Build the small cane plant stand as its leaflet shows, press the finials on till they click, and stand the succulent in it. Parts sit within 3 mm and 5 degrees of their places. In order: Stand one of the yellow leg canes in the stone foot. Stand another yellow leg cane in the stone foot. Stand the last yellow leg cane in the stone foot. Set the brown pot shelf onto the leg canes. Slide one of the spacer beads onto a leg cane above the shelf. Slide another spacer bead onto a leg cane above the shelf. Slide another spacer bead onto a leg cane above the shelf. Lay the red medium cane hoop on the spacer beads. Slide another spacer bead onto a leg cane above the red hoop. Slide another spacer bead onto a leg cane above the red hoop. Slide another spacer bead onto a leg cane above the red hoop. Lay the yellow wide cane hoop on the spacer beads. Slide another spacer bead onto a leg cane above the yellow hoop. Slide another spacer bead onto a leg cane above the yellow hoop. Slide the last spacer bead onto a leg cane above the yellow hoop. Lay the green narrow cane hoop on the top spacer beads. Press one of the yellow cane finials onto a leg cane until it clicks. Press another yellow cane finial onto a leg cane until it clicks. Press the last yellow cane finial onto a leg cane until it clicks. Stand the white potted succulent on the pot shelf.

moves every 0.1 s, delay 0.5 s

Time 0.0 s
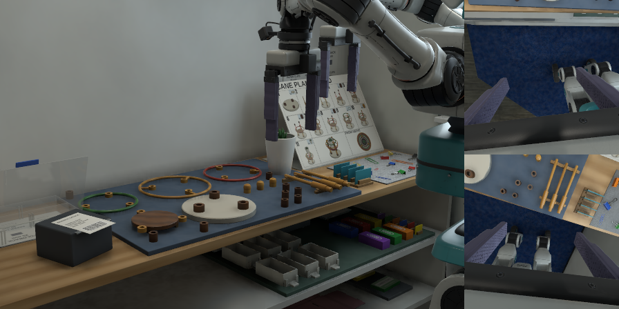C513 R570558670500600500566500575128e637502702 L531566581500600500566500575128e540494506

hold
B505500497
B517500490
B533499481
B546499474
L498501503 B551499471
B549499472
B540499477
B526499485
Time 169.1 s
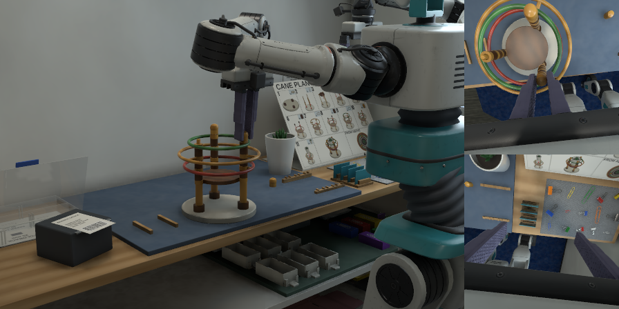C513 R596558727500600500579500562128e669508727 L507580633494600507576500565020e492518556

hold
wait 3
L500496500
L500489500
L501480502e502489503
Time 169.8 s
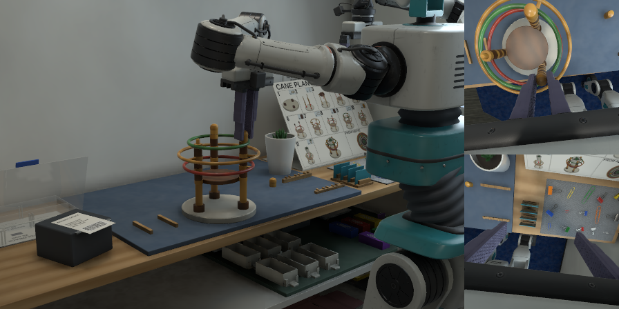C513 R596558727500600500579500562128e669508727 L507580633494600507576500565021e492518556

L502471505
L506477515
L511497531
L515514541500501500500
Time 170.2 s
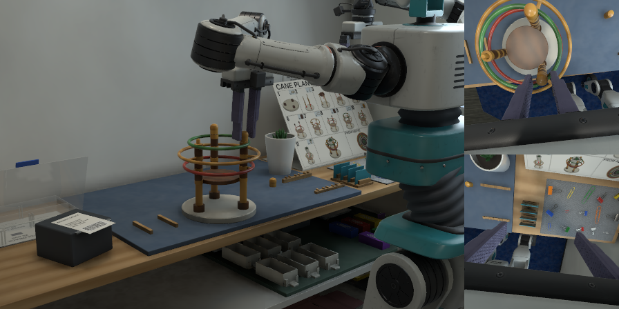C513 R596558727500600500579500562128e669508727 L507579633494600507576500565034e492518556

L516522543
L515525541e499493546
L515528540e501496545
L514530539501501500500e502501543
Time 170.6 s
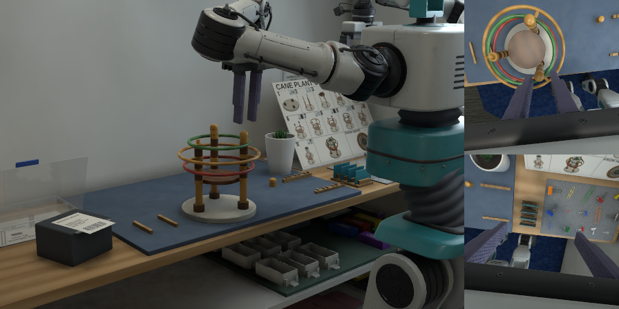C513 R596558727500600500579500562128e669508727 L509569636494600507576500565034e492512560

L513532537
L513534536501501500500
L513536535
L512537534501501500500
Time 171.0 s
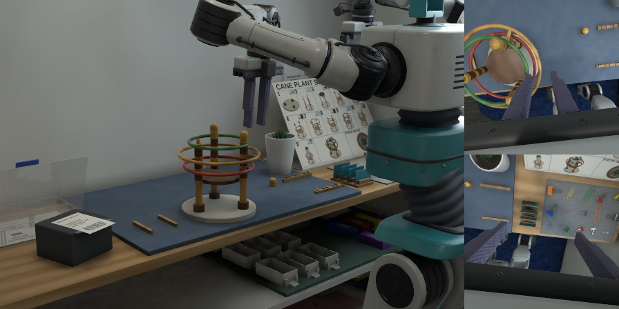C513 R596558727500600500579500562128e669508727 L515577654494600506576501565034e491507580

L511538532
L510538530
L510538529501501500500e512518530
L509532524
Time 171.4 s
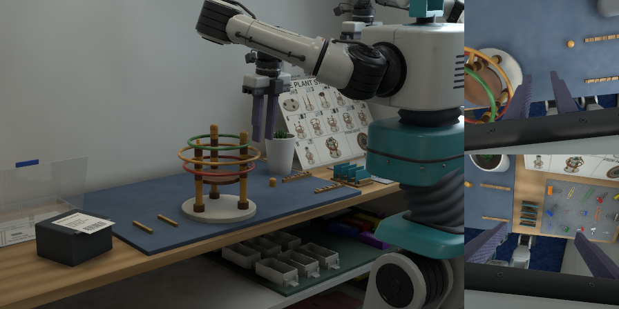C513 R596558727500600500579500562128e669508727 L522591670494600506577501564034e493509600

L506522516
L502513509
hold
hold
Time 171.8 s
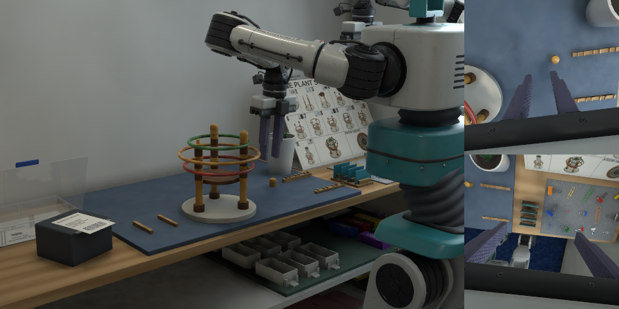C513 R596558727500600500579500562128e669508727 L527607684494600506578501563034e498518617

hold
L500506500
L500513500
L500516501
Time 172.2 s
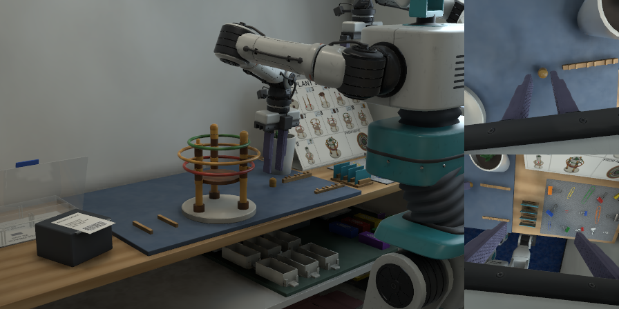C513 R596558727500600500579500562128e669508727 L530617692494600506578501562034e502523625

L500516501
L500514500
L500510500
L500505500
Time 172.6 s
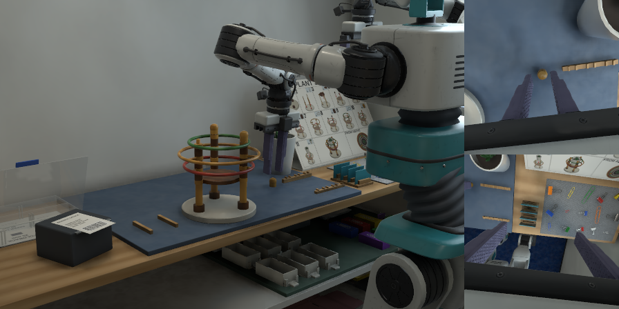C513 R596558727500600500579500562128e669508727 L530618692494600507578500562034e502524625

hold
L500500500
L500500500500500500466
hold
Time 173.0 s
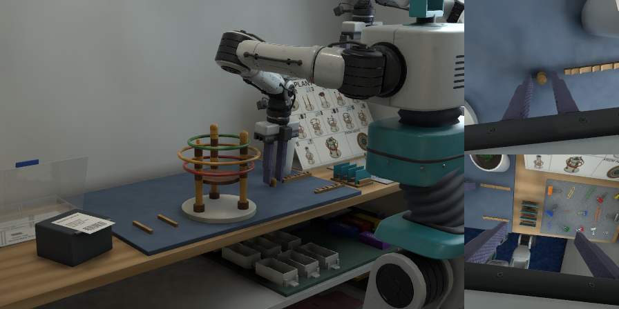C513 R596558727500600500579500562128e669508727 L530625692494600506578500562034e503528627

hold
hold
hold
hold
L500496500
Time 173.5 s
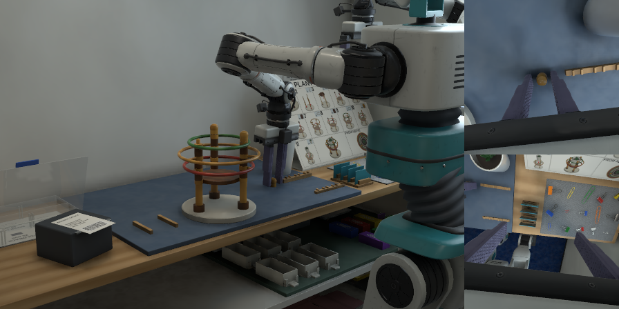C513 R596558727500600500579500562128e669508727 L530627692494600506578500562034e503529627

L500489500
L499482497
L497476492
L493469487
L490461480500499500500
L487456476
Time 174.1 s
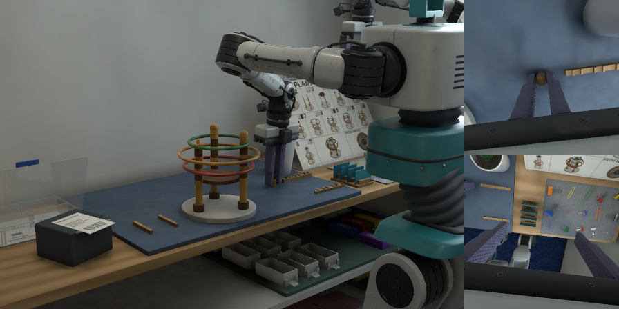C513 R596558727500600500579500562128e669508727 L530626692494600506578500562020e503528627

L485456473499499500500e490475467
L483458472e491477464
L482460470499499500500e492482462
L479462468e493486460
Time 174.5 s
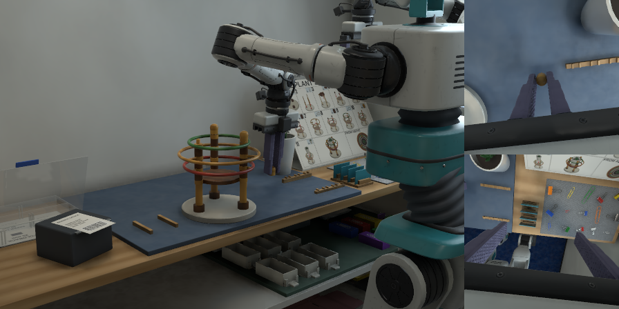C513 R596558727500600500579500562128e669508727 L529615689494600507578500562020e500522622

L477465466e494490458
L474470465499499499500e495495457
L471476463
L468480461
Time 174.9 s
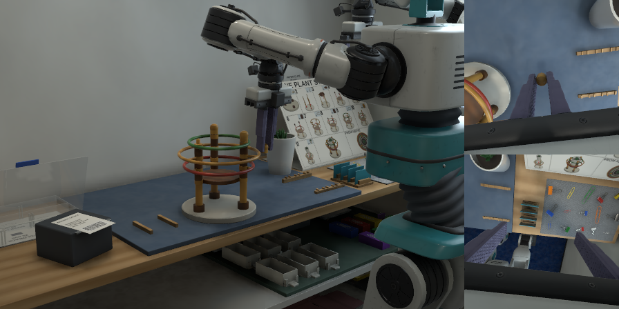C513 R596558727500600500579500562128e669508727 L522596678494600508577500563020e495512607

L467484460
L466487460
L466488460499499501500
L466489460e506512464
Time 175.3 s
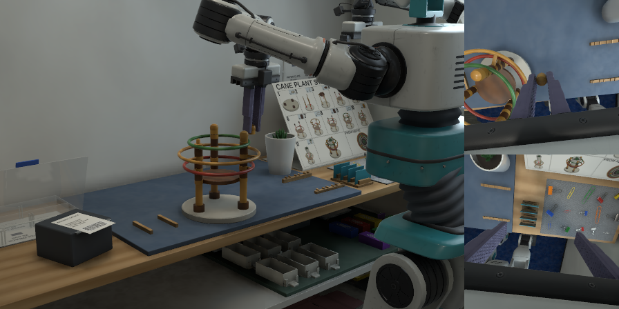C513 R596558727500600500579500562128e669508727 L512581664495600508577499564020e492507588

L465491461e507512468
L470494467e506512476
L479497477e504508486
L488499487
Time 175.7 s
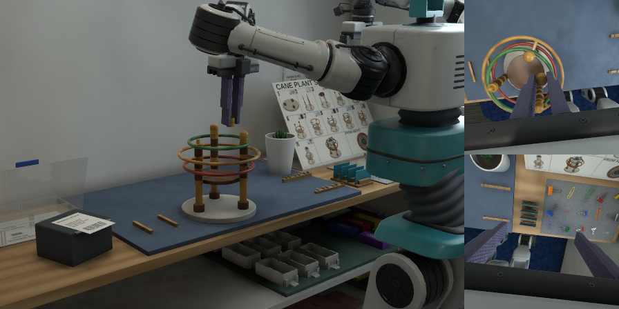C513 R596558727500600500579500562128e669508727 L498573647495600508576499564020e491512568

L495500495
L498500499
hold
hold
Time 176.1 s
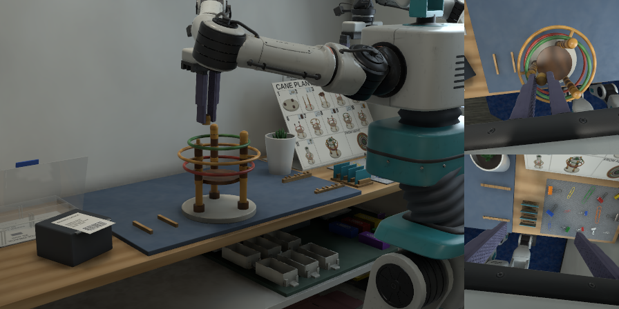C513 R596558727500600500579500562128e669508727 L483569631495600508576499565020e493518553

L500506500
L500513500
L500516500
L500516500
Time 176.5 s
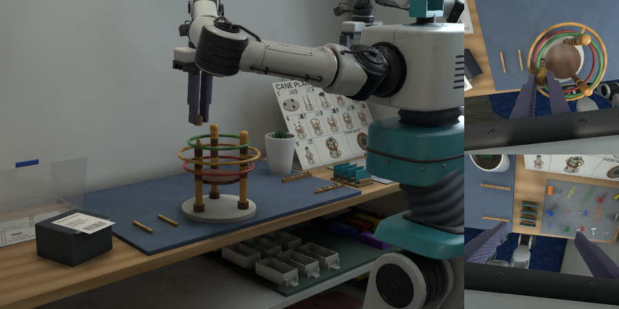C513 R596558727500600500579500562128e669508727 L480569628494600507576500565020e494519551

L500514501
L500510500
L500508500
L500508500
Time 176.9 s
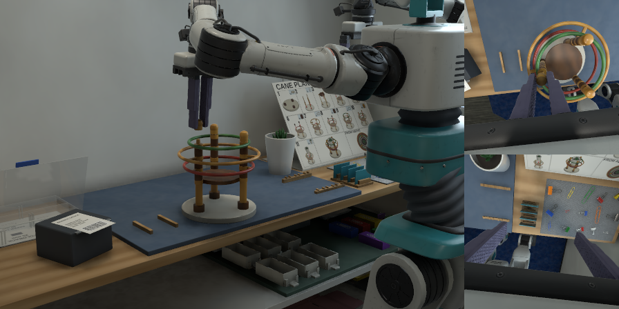C513 R596558727500600500579500562128e669508727 L480572628494600507576500565020e494520550

L500508500
L500508500
L500509499
L500510499
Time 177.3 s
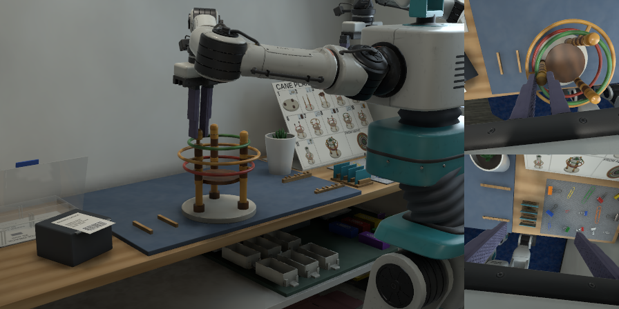C513 R596558727500600500579500562128e669508727 L480578628494600507576500565020e494522550

L500507499
L500504498
L500502498
L500500499
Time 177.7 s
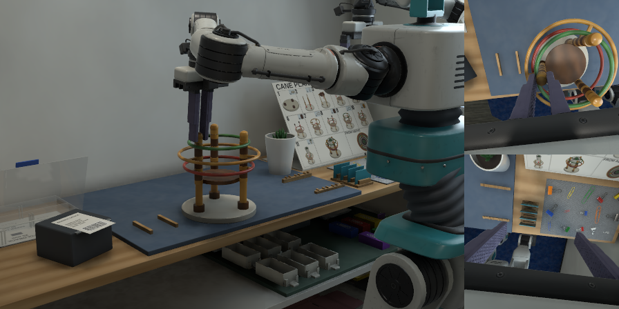C513 R596558727500600500579500562128e669508727 L480580628493599508576500565020e494523549

L500499500
L500499500
hold
hold
L500499500500500500514
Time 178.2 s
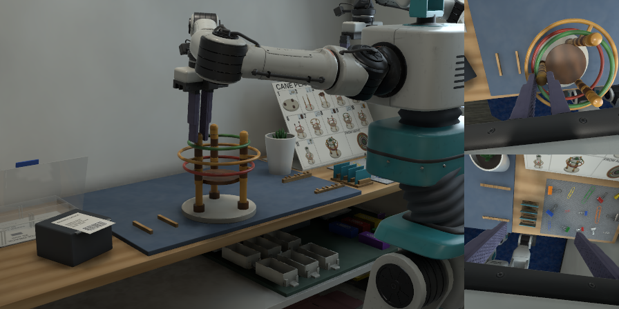C513 R596558727500600500579500562128e669508727 L480580628494600508576500565020e494523549

hold
hold
L500500500
hold
hold
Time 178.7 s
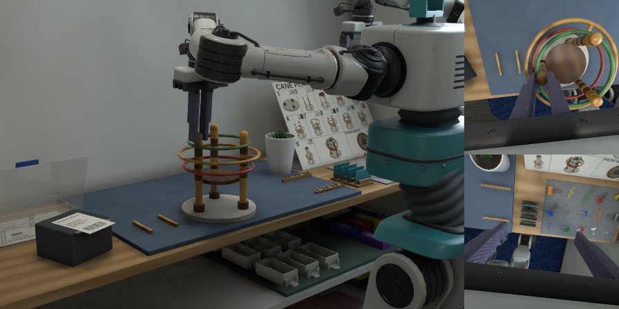C513 R596558727500600500579500562128e669508727 L480580628494600507576500565020e494523549

L500497500
L500490500
L502484503500500500540
L504482509500499500540
L509482520500499500540e496482519
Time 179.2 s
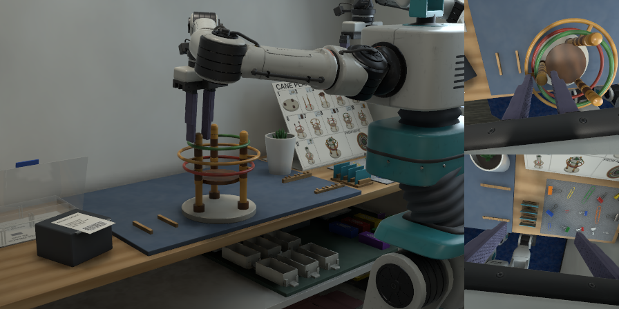C513 R596558727500600500579500562128e669508727 L480579628494600507576500565034e494523549

L515484533500499500540
L519487542500498501540
L521490546500498501540
L522494547501497501500
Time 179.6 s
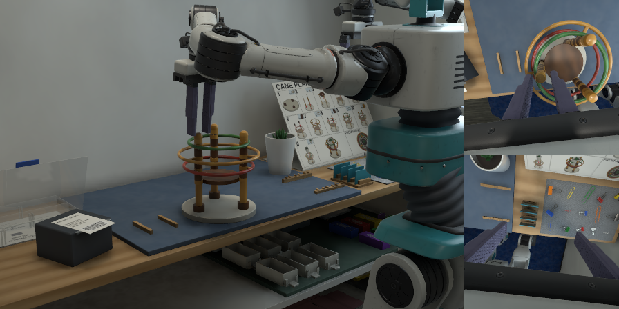C513 R596558727500600500579500562128e669508727 L481575629494600507576500565034e494521550

L522499547502496501500e501482543
L522503547502496501500e504484543
L523505547502496501500e506489544
L523509546502496501500e507494544
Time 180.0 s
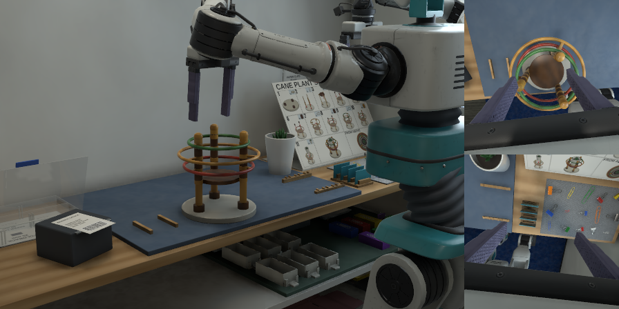C513 R596558727500600500579500562128e669508727 L488568644493600507574501567103e491513563

L523511545502496501500e509496544
L524513544502496501500e512498544
L524514544502496501500
L524515544502496501500
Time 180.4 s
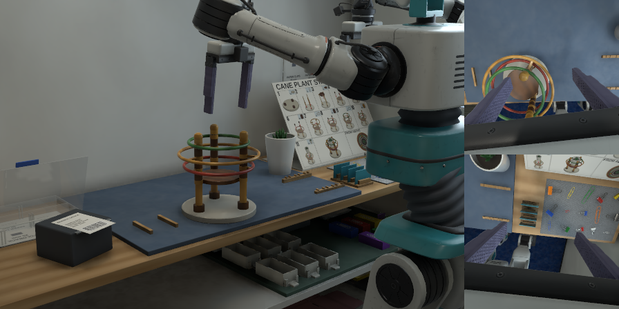C513 R596558727500600500579500562128e669508727 L498568664491599507570501571114e492505583

L524516543502496502500
L524516542502496502500
L525517543503496502500
L525517543503496501500
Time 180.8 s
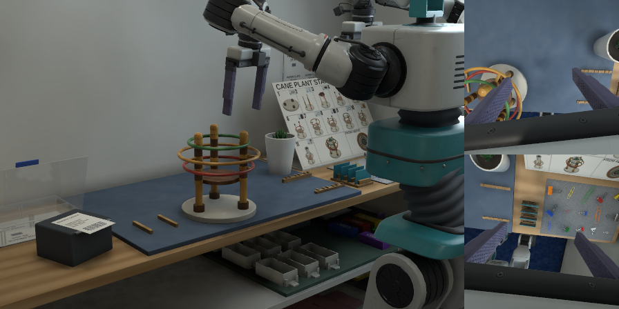C513 R596558727500600500579500562128e669508727 L509573684489599508565501576114e497502603

L524518542502496501500
L524518541502496502500
L524517539502496502500
L519514533502497502500
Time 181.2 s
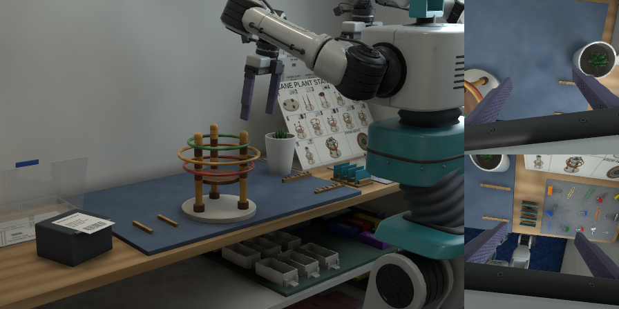C513 R596558727500600500579500562128e669508727 L520580703486599509560501580114e506505623

L512510523502498501500
L506506513
hold
L499500502501500501500
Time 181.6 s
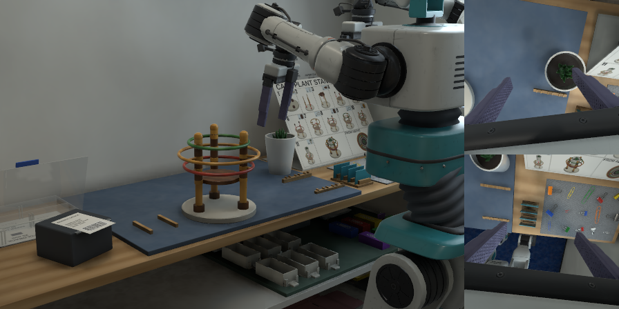C513 R596558727500600500579500562128e669508727 L532588721484598510555501584114e520512640

hold
L500500500
hold
hold
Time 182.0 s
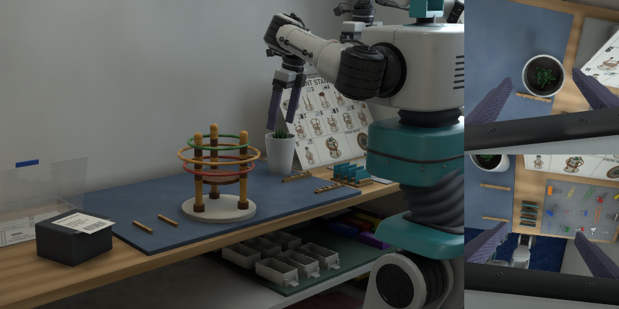C513 R596558727500600500579500562128e669508727 L538592729483598510553500585114e532518649

L499505500
L500512501
L500519501
L500521500
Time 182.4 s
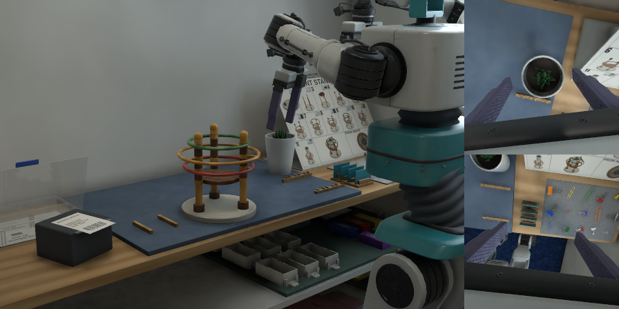C513 R596558727500600500579500562128e669508727 L538592729482598511553500585114e532518649

L500519500e501507502
L500515500e502504502
L500511500
L500509500
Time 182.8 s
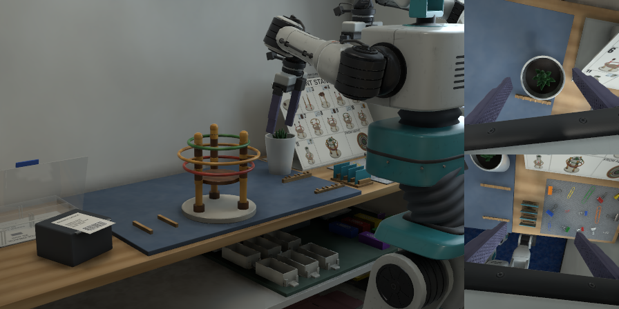C513 R596558727500600500579500562128e669508727 L538595729482598511553500585114e532520649

hold
hold
L500500500500500500460
L500500500500500500460
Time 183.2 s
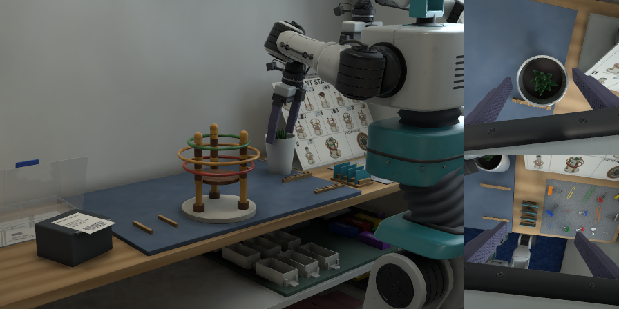C513 R596558727500600500579500562128e669508727 L537603729482598511552500585114e533523650

L500500500500500500460
L500500500500500500460
L500500500500500500490
L500500500500500500490
L500499500500500500490
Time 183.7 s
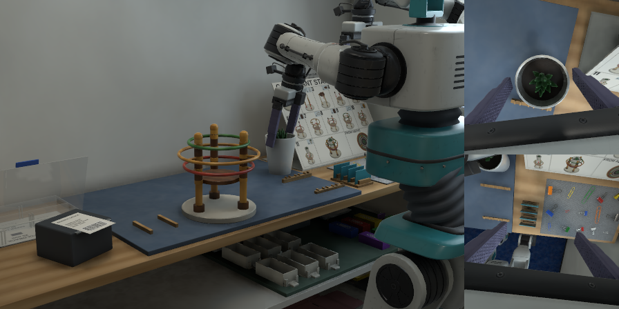C513 R596558727500600500579500562128e669508727 L537605729482598511552500585114e533524650

L500493499
L499485497
L496478492500499500500
L493474484
L488469474500498500500
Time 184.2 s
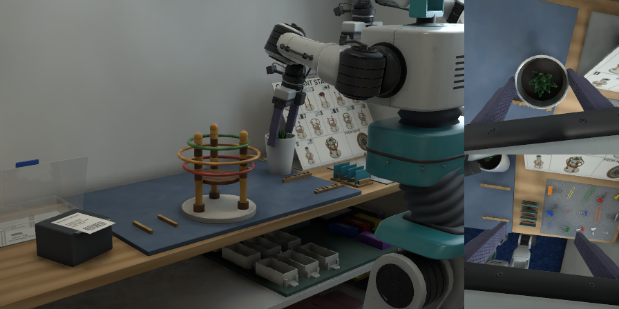C513 R596558727500600500579500562128e669508727 L537605730482598511552500585093e533524650

L483466466500497500500
L481465462500497499500
L481466460500497499500
L481466460499497500500
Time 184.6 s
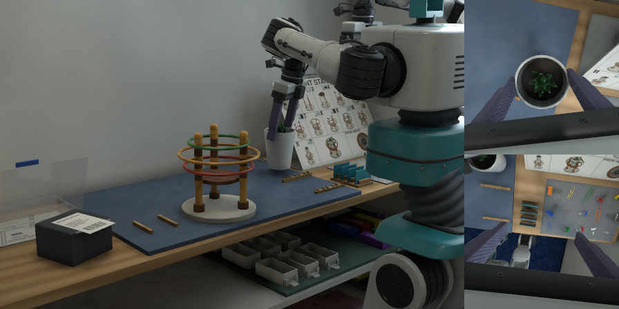C513 R596558727500600500579500562128e669508727 L536599727482598511552500585093e531521649

L481466460499496500500
L481467460499496500500
L480468459499496500500e484481460
L480469458500496500500e486483458
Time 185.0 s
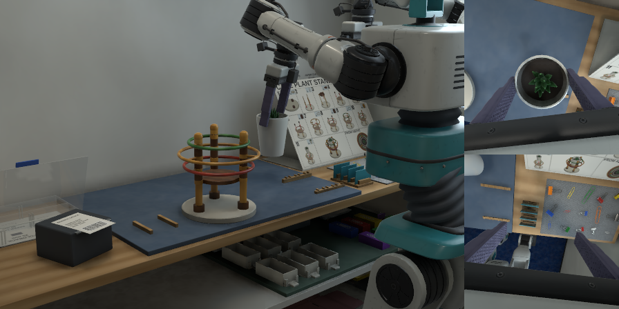C513 R596558727500600500579500562128e669508727 L529584712482598511549499587093e518509637

L479470458500496500500e487487457
L479471457499496500500
L479472457499496500500
L479475456
